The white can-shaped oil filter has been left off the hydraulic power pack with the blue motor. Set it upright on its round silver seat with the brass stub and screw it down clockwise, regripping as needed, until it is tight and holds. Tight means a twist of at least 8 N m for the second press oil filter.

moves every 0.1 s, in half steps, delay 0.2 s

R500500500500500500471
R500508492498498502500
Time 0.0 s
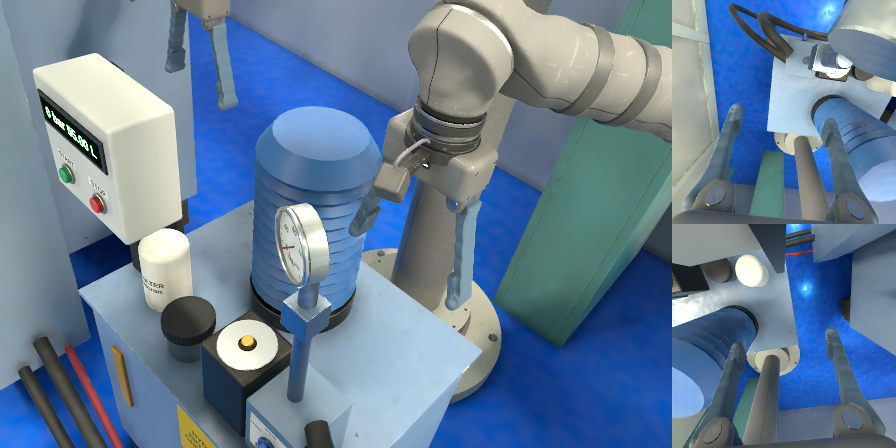C542 R460615453500600500429500570124e452529533 L533610360500600500429500570124e614557376

R501518478493496503500
R504532464487494505500
R504544452482492508500
R504554442477490512500
R505562429475488513500
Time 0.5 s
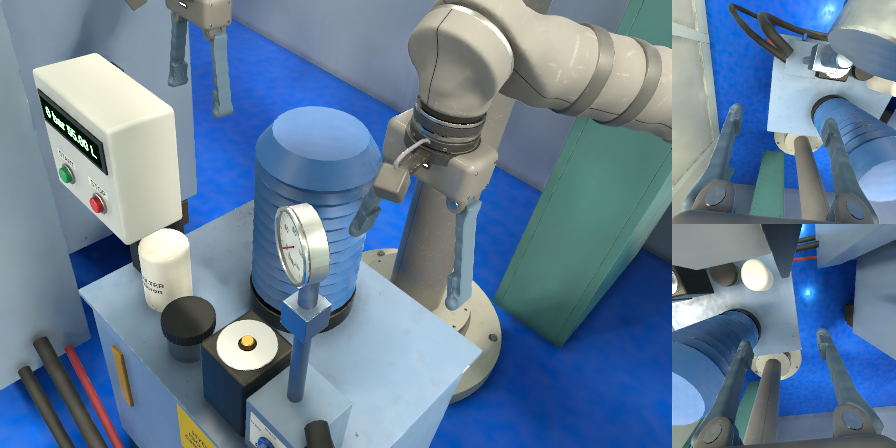C542 R460619449498600496427502569095e453531532 L533610360500600500429500570124e614557376

R504570421472486517500
R502578415470484518500
R500582412467484522500
R494584411466484524500
R487582417468486524500
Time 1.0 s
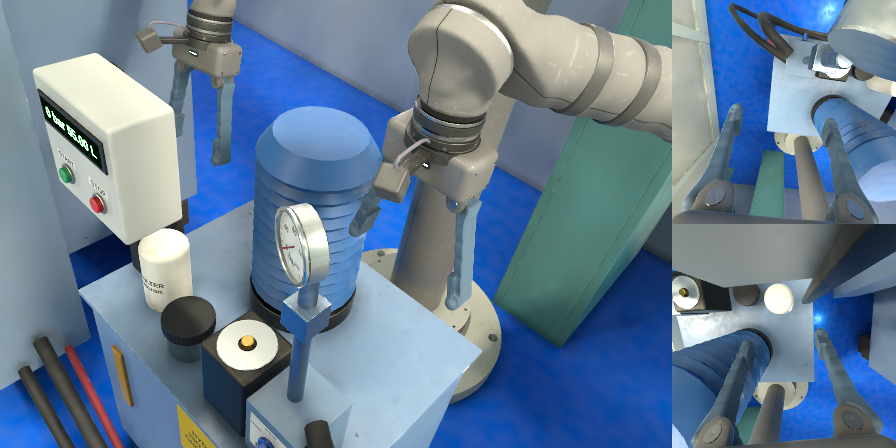C542 R460633433489597476420505560095e456542527 L533610360500600500429500570124e614557376

R478578428470486524500
R469570442475490521500
R466562458479492520500
R467552471484494517500
R473544484489496514500
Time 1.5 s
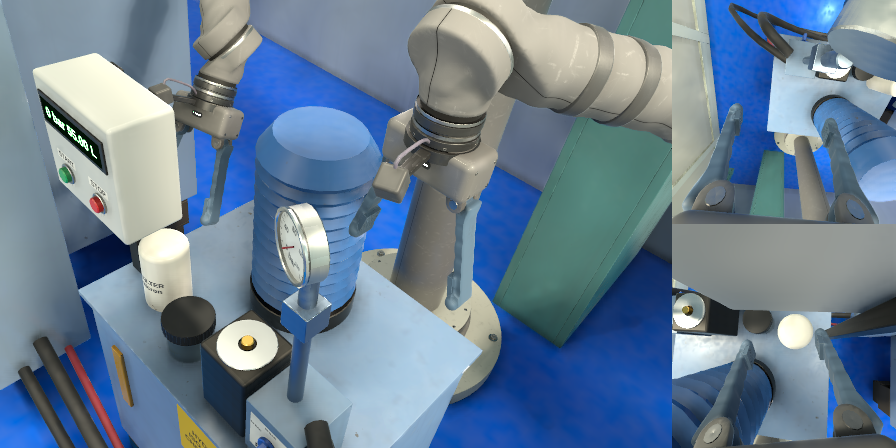C542 R456650417477587456414503551095e463557522 L533610360500600500429500570124e614557376

R482532490
hold
R494506499
hold
hold
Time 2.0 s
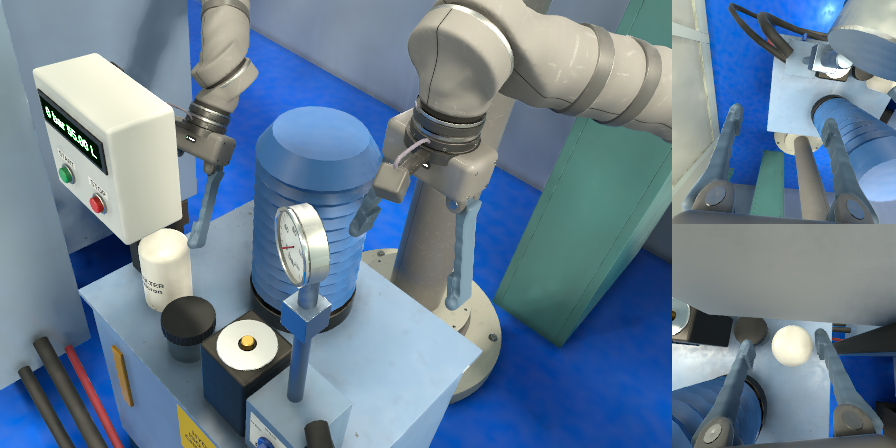C542 R452657414472582450413500549095e468564520 L533610360500600500429500570124e614557376

R491520504
R484538507
R486560509
R491570504
R497568504
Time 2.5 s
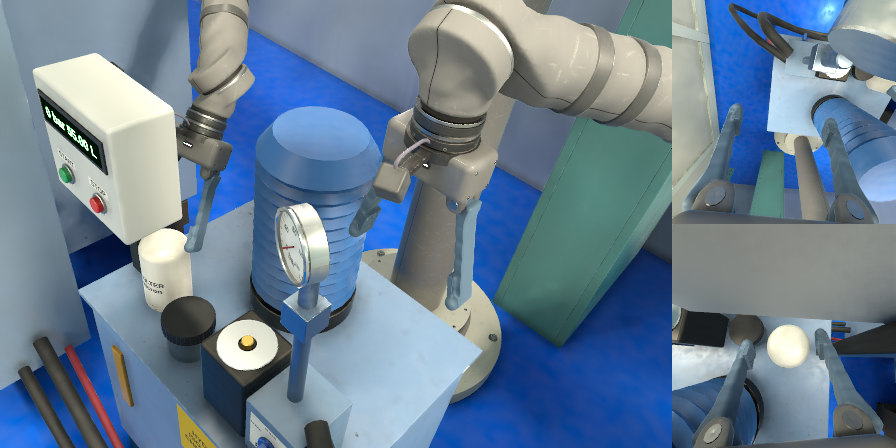C542 R450661415472582450413500549095e469565520 L533610360500600500429500570124e614557376

R500558502
R500538502
hold
hold
R500500500500500500460
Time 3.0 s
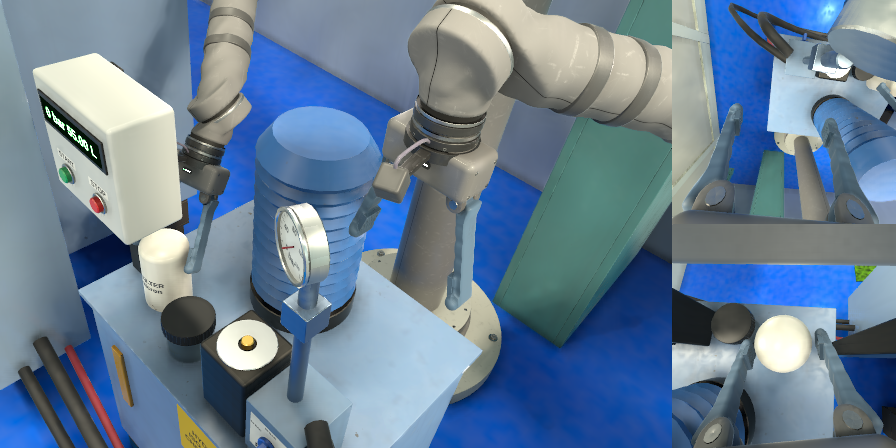C542 R450673415472582450413500549095e476572516 L533610360500600500429500570124e614557376

R500500500500500500460
R500500500500500500460
R500500500500500500460
R500500500500500500490
R500500500500500500490
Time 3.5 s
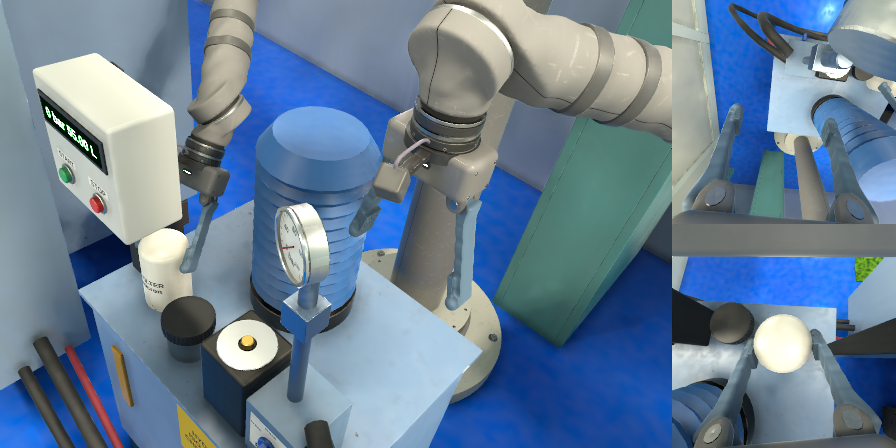C542 R449674415472582450413500549079e476572516 L533610360500600500429500570124e614557376

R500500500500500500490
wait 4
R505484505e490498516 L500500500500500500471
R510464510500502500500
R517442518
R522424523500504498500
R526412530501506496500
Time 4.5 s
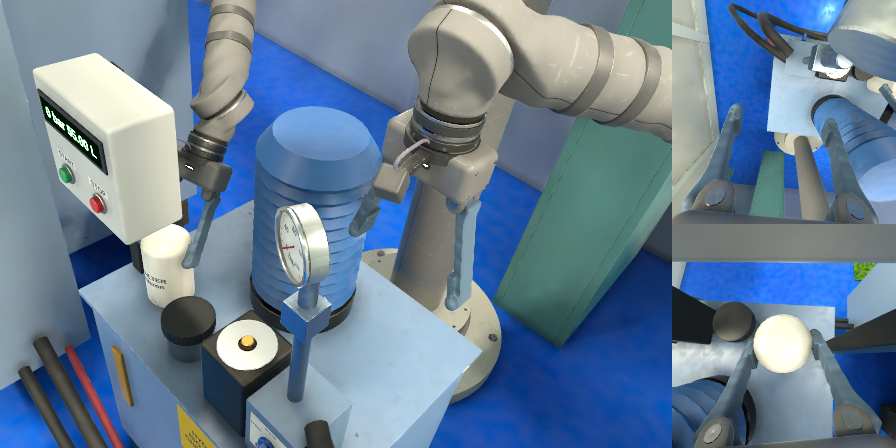C542 R451671417472582451413500550078e475572518 L533610360500600500429500570124e614557376

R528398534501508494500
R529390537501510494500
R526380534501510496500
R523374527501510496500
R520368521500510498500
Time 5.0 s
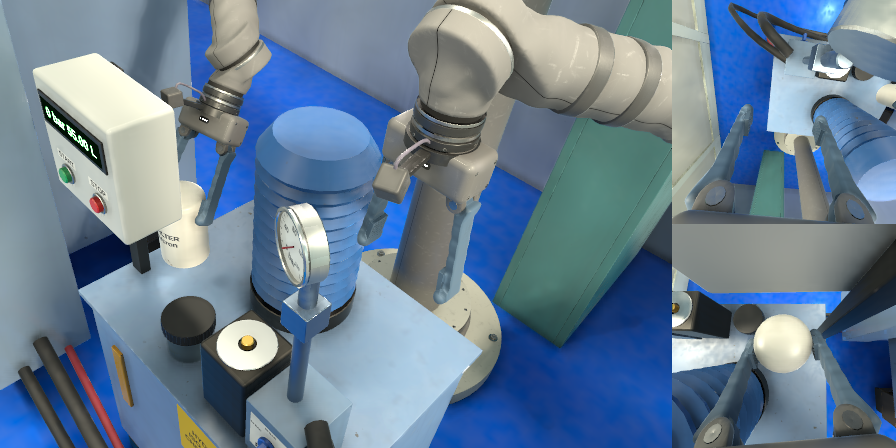C542 R456651423471583453416502554078e464563528 L533610360500600500429500570095e614557376

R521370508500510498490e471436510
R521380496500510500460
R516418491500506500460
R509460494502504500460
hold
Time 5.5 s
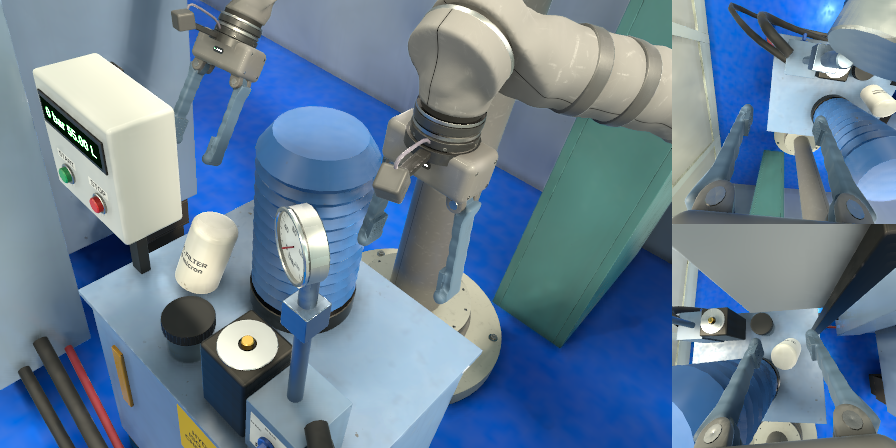C542 R461624426469583455420503560068e457549532 L533610360500600500429500570095e614557376

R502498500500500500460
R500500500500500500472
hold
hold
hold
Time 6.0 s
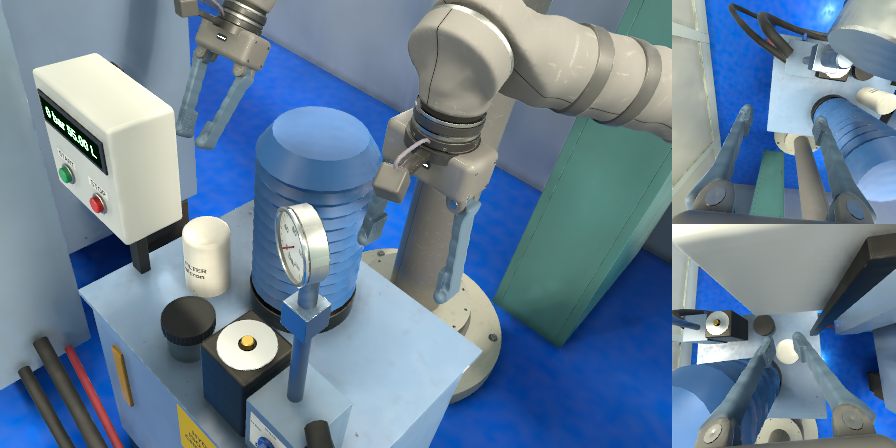C542 R461621425468584456421502561025e456546531 L533610360500600500429500570095e614557376

R499514504500494500540
R496532507500486500540
R497552514500478500540
R497564516498472500540
R501578516498468502540
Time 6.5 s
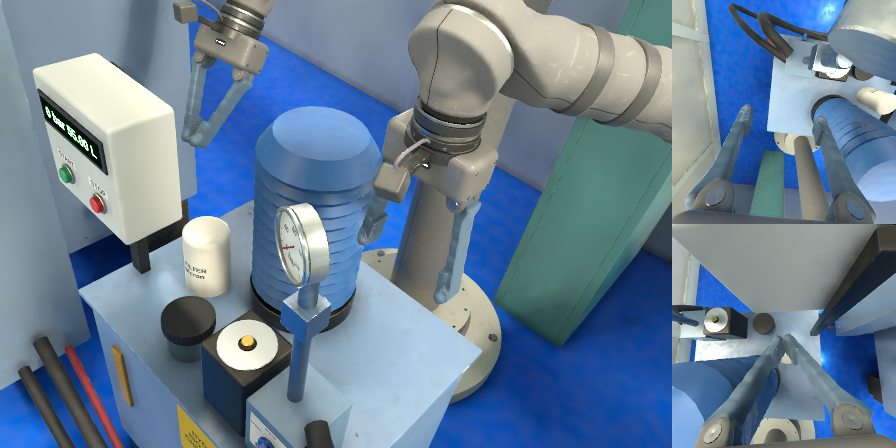C542 R461623426469584455419502559000e456547532 L533610360500600500429500570095e614557376

R504590519495462503540
R510596519495460503540
R515596517493462505539
R520588512493466505500
R520580510495470505500
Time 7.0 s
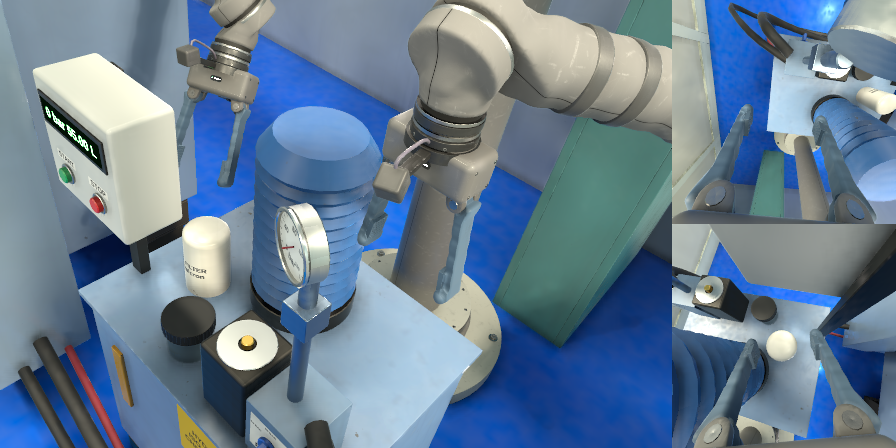C542 R462642430482582446406502534086e458554539 L533610360500600500429500570095e614557376

R516566503495478503500
R513554499498486502500
R509534498498492500500
hold
hold
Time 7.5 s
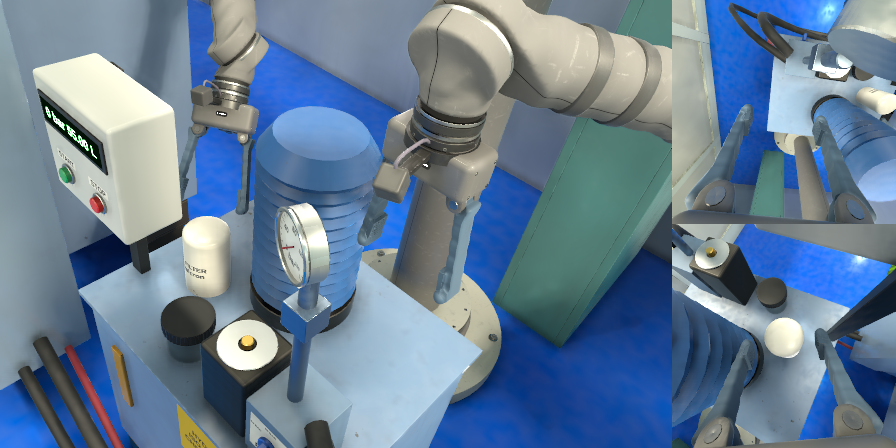C542 R466657431490580441401500517095e461562540 L533610360500600500429500570095e614557376

hold
hold
R498520491
R497542483
R497562475
R496570472
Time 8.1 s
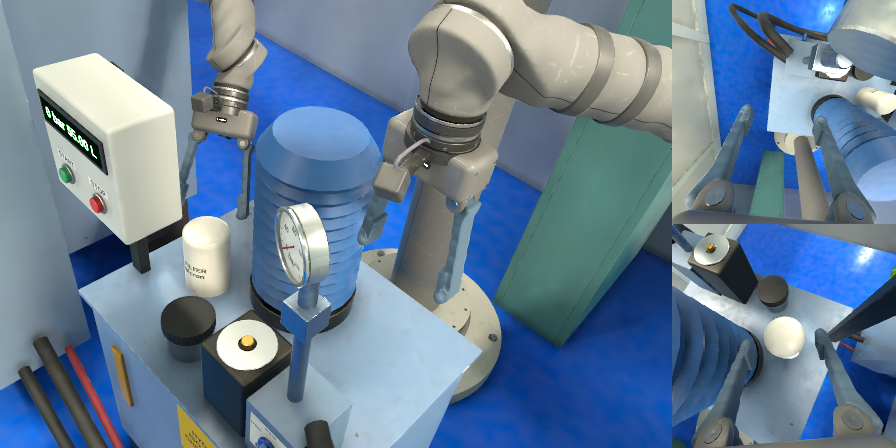C542 R465660430491580441401500516095e462563539 L533610360500600500429500570095e614557376

R495566474
R496556479
R499536485
hold
hold
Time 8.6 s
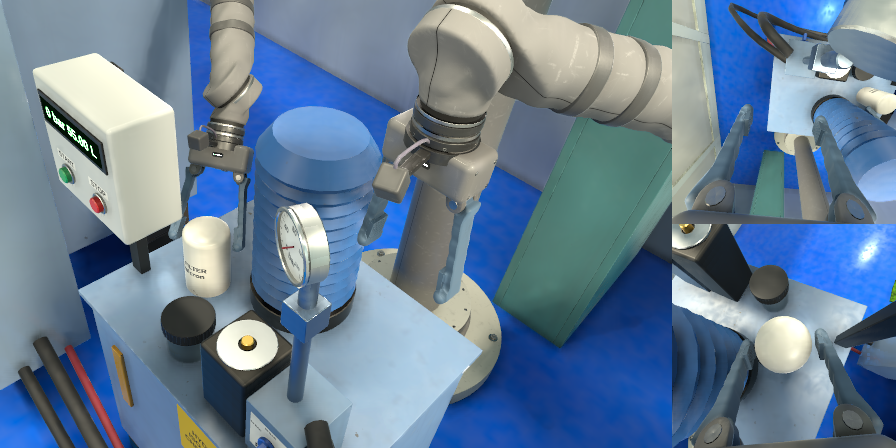C542 R465673425491580441401501516095e468570530 L533610360500600500429500570095e614557376

R500500500500500502460
R500500500500500502460
R500500500500500500460
hold
hold
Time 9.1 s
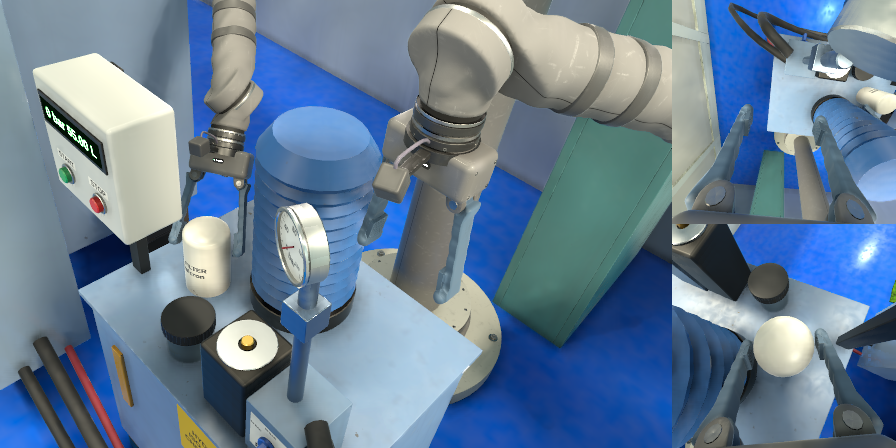C542 R465675424490580441401500516095e470571529 L533610360500600500429500570095e614557376

R500500500500500500460
R500500500500500500490
R500500500500500500490
R500500500500500500490
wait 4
R496482501
R493460503500502500500
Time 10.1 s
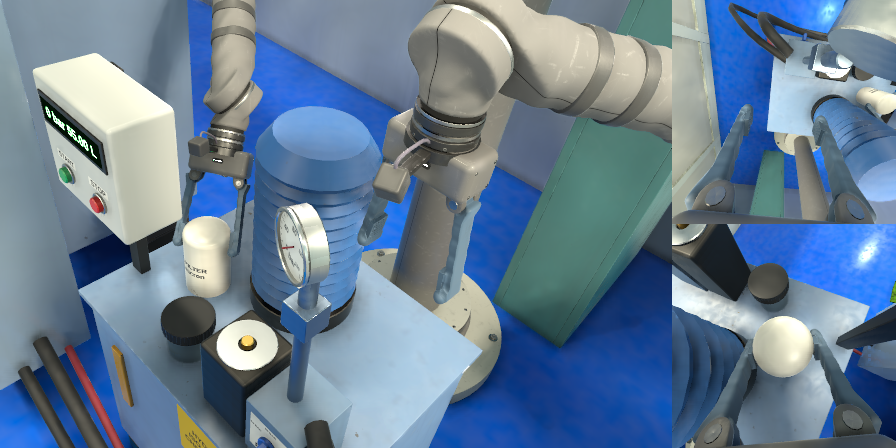C542 R465675424491580441401500516078e470571529 L533610360500600500429500570095e614557376

R489434502500502502500
R487416503500504502500
R485398503498504502500
R485384505498506502500
R485372503498508502500
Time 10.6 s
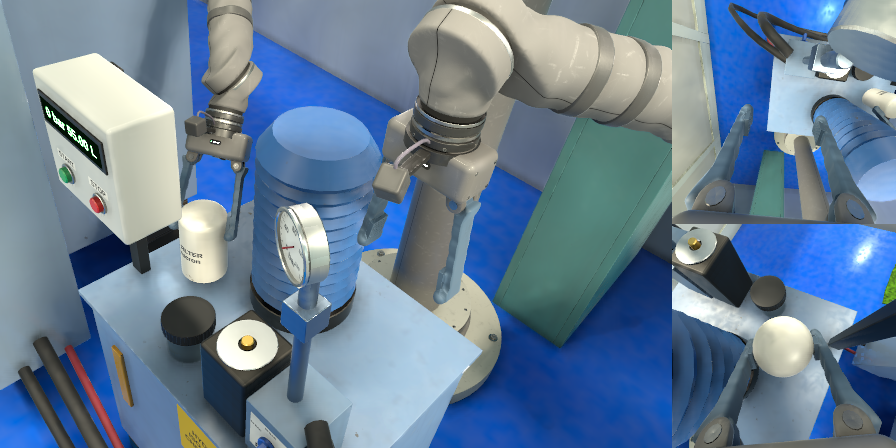C542 R463664425489580441402499518078e466567532 L533610360500600500429500570095e614557376

R488364499500508502500
R495362495500508502500
R502360490499510504500e474436509
R510362484499512504500
R519366477500514502500
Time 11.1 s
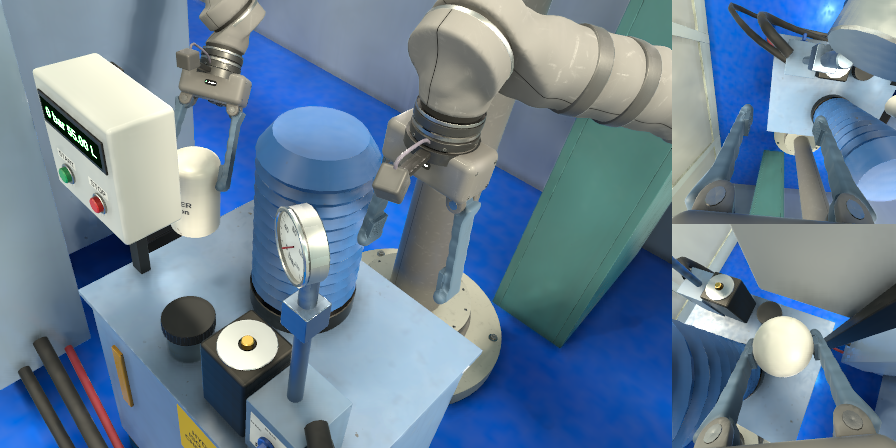C542 R461637425484579441403498523078e457553538 L533610360500600500429500570095e614557376

R528374465502514502500
R538384455502514502500
R545400440502516502500
R549416431500516502500
R551436423500516502500
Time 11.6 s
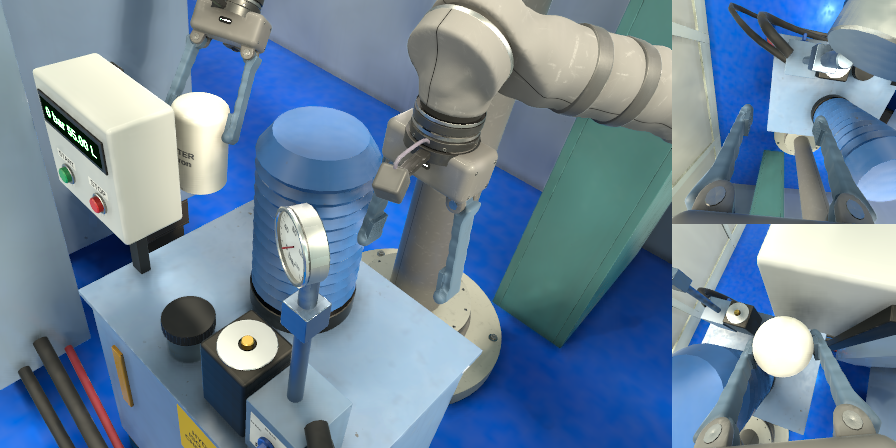C542 R466611419476580444406495533078e454540533 L533610360500600500429500570095e614557376

R549454420500516502500e535466393
R548472416502516502500e544464389
R545484413500516502500e554460387
R544498405500516500500e568454381
R544512399500518500500e580466380
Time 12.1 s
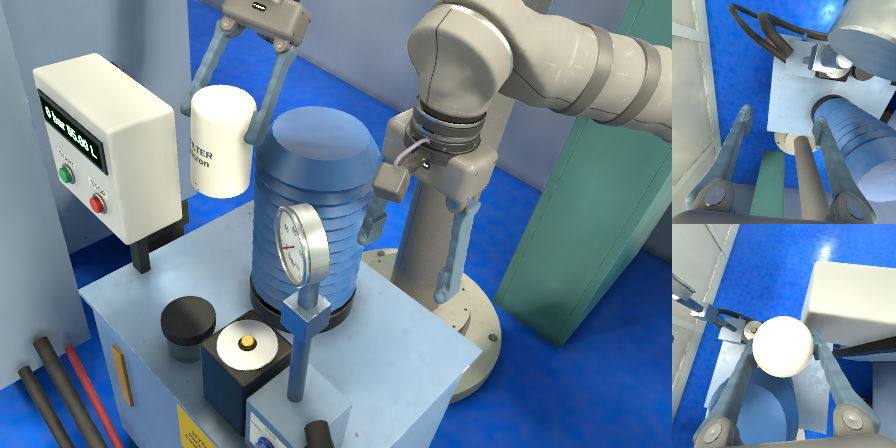C542 R475600404469580448410494543078e460531511 L533610360500600500429500570095e614557376

R541530392500520498500e599486378
R539546392500522498500e612512385
R534566399499522496500
R529582412497520495500
R520590433496516497500
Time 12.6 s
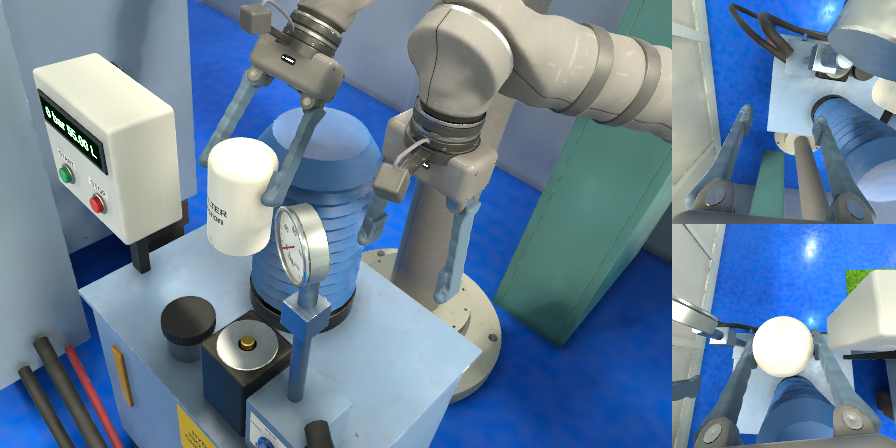C542 R484606379462581454418494557078e478526485 L533610360500600500429500570095e614557376

R514594454495514497500
R506588471495510497500
R503578484495508497500
R500564492494506499500
R501552496
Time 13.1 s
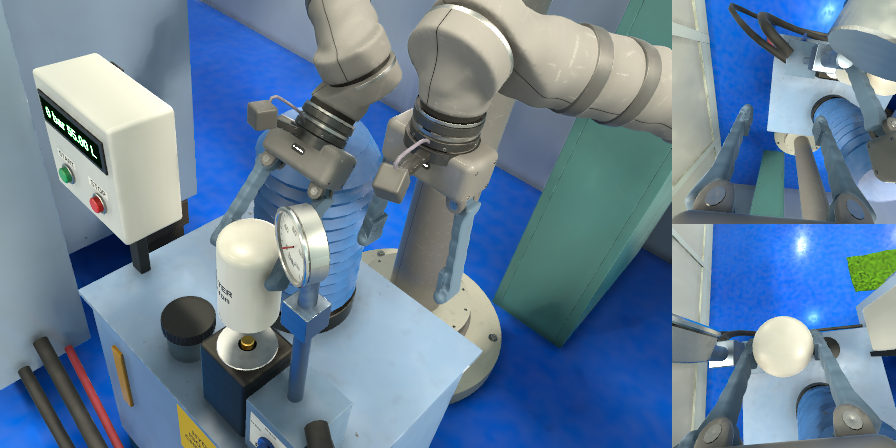C542 R488624367460581457425498566078e500542472 L533610360500600500429500570095e614557376

R500532500
R500516502
hold
hold
R500498500
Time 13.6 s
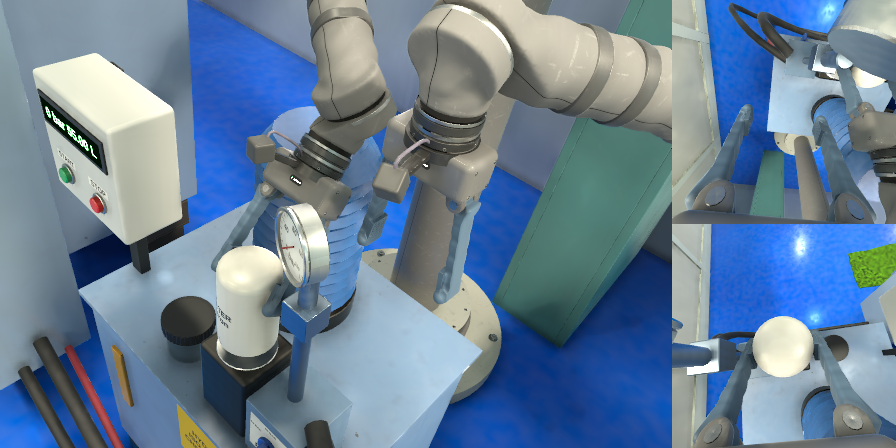C542 R488633366459580456427500568078e507549472 L533610360500600500429500570095e614557376

hold
R500502500
R500510500500500498500
R500516500
R500518500
R500518500
R500516500
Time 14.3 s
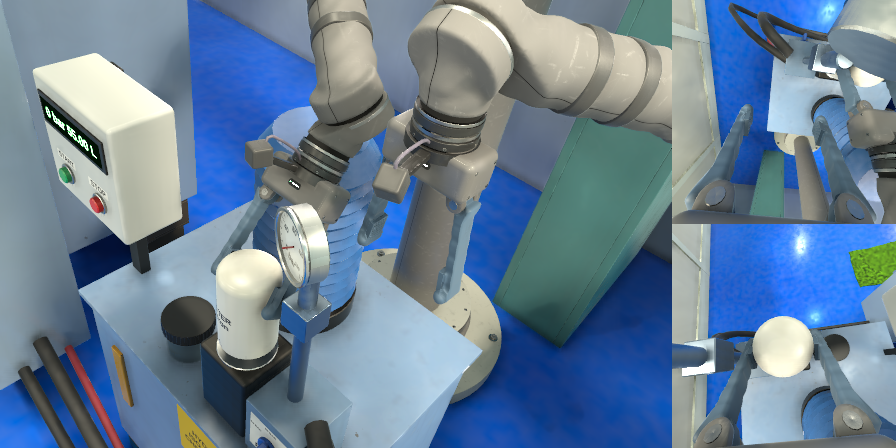C542 R488635366460580456427500568078e509550471 L533610360500600500429500570095e614557376

R500512500
R502508500
hold
hold
hold
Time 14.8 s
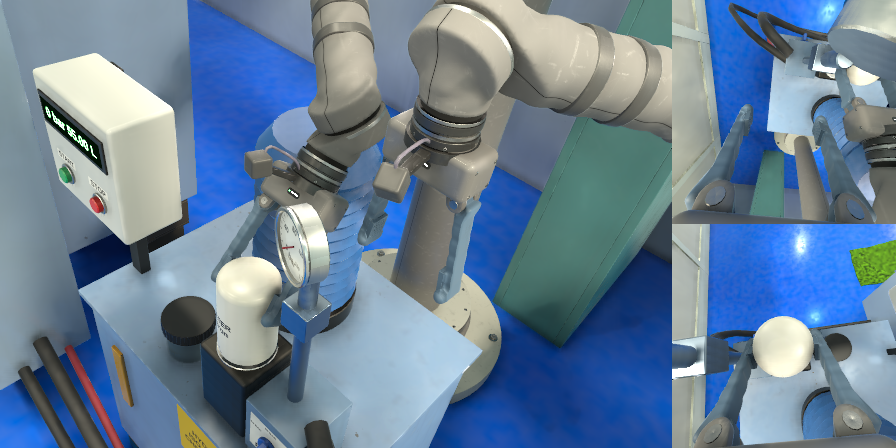C542 R488638366459580456427500568078e512552471 L533610360500600500429500570095e614557376

R500508500500500500517
hold
hold
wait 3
R502490502
R506472509503502496500
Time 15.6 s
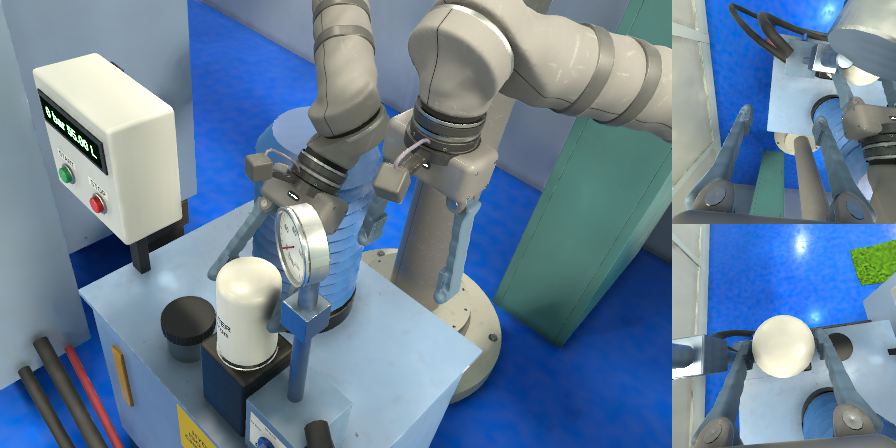C542 R488639366460580456427500568096e513553471 L533610360500600500429500570095e614557376

R507454514505504495500
R505442515510506492500
R500438520513506488500 L493500503500496500500
R495436525515506485500 L482500508498490500500
R487434540516504483500 L467502513496484499500
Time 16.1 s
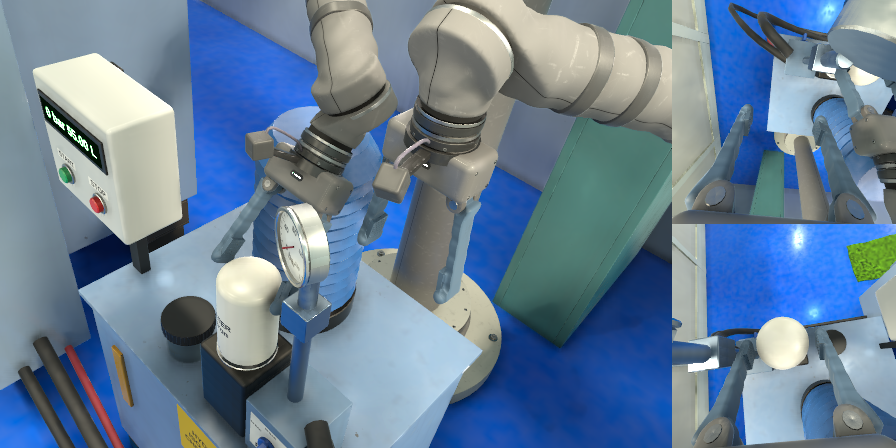C542 R489632368461582459428500569096e506548472 L533610360500600500429500570095e614557376

R484434556516502481500 L453502519496478499500
R478434577517500479500e399446550 L444504523496472499500
R474436597515496479500e385450572 L435504527494466499500
R466442611511494478500 L428506530494462501500
R461450618509492477500 L422508533492458500500
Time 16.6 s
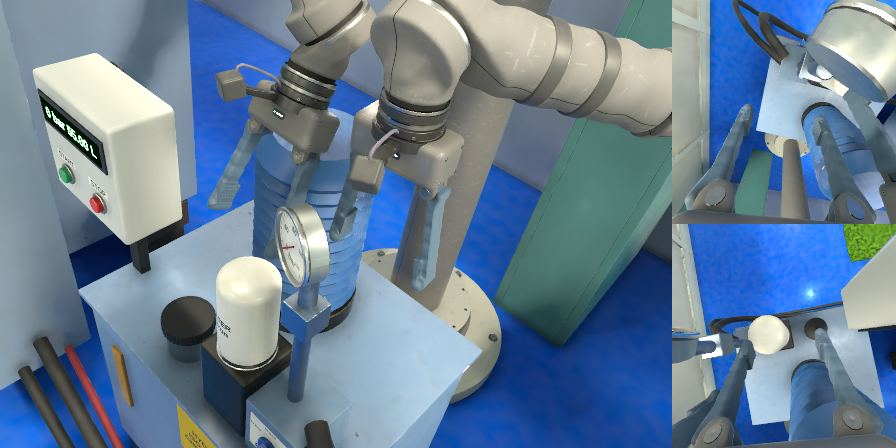C542 R486617379472591470430502571096e492536476 L524611363501600498419502559095e607556377

R454458621505492478500 L420512532494456501500
R448464620503490478500 L420516530494456501500
R444470621500490480500 L421524526493456503500
R440478620500490480500 L424532523493456503500
R440482618498490481500 L426542519495456505500
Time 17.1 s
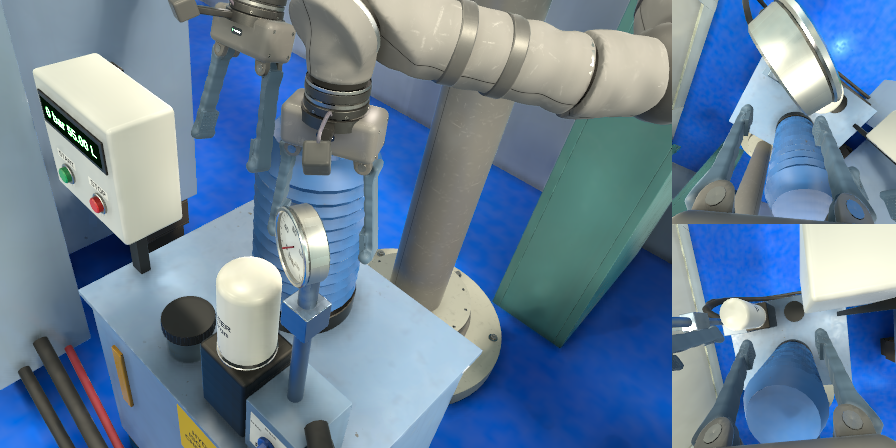C542 R477607404487595472426510567096e467528499 L508613370503600494405504530095e591556381

R440488612495490483500e449508636 L430550514495456505500
R446492603495492485500 L439562508497456505500
R450494592495494487500 L447570501499458506500
R457496577496494489500 L463576490501462506500
R464496562498494491500 L475578481503466507500
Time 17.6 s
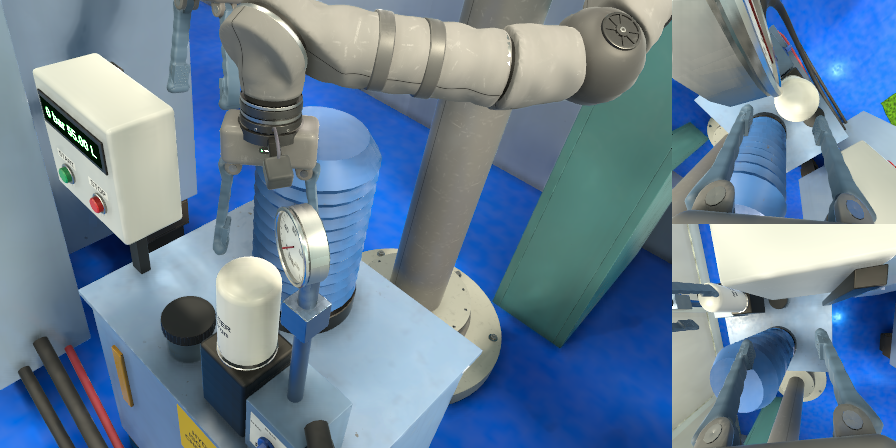C542 R465603428501595468424521561096e453527528 L493624373503600492400503497095e575558390

R476498544497496493500 L489578473505472507500
R487500524 L498576471505478507500
R496500511 L504572472505484507500
L505568478503488505500
L503554486501476504500
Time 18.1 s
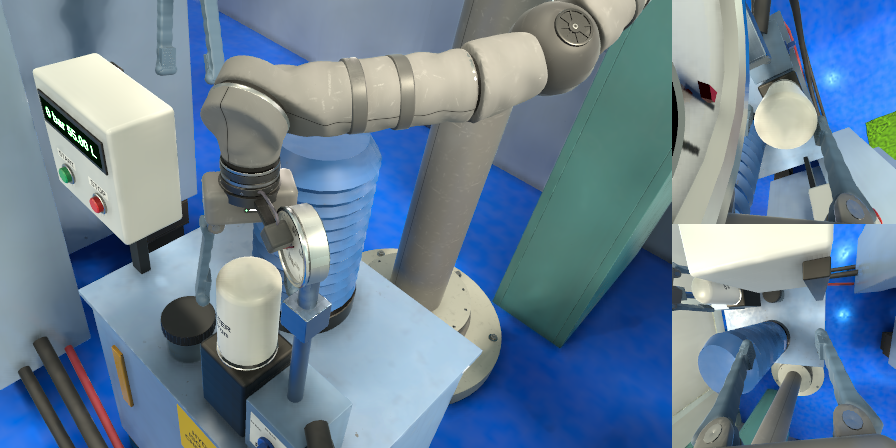C542 R459603439507594466423527558096e451528543 L489640369501600495403499475095e567560398

L501532494501446504500
L501514496501420504500
L500504498501406504500
L500500500499400504500
L500500500500400502500
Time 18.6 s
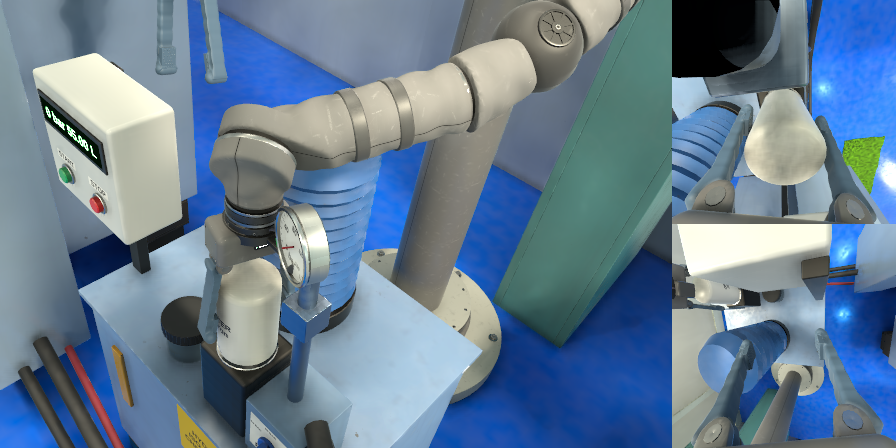C542 R459603439507594466423527558096e451528543 L489648367499600497418497443095e564562402

L500500500502416502500
L500500500502448502500
hold
hold
hold
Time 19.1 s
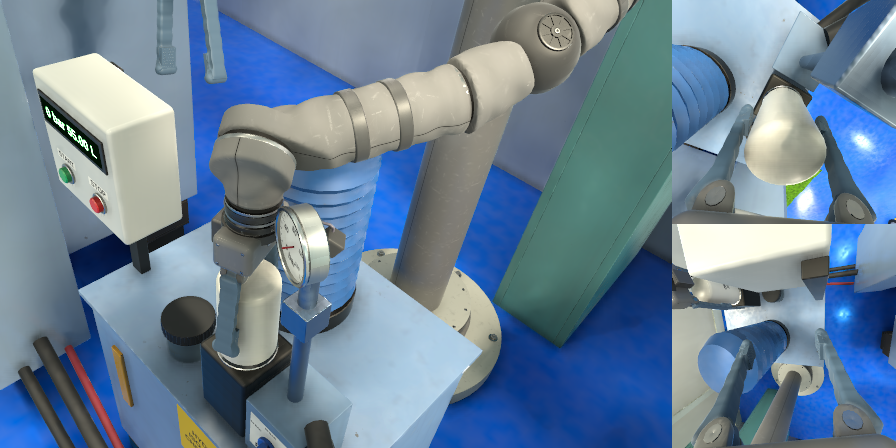C542 R459603439507594466423527558096e451528543 L489648367499600497463497407095e564562402

hold
L500500500500498500483
L500500500500502500500
L500500500498540498500
L500500500499586496500
L498500500499620496500
L500500500499634496500e499492496
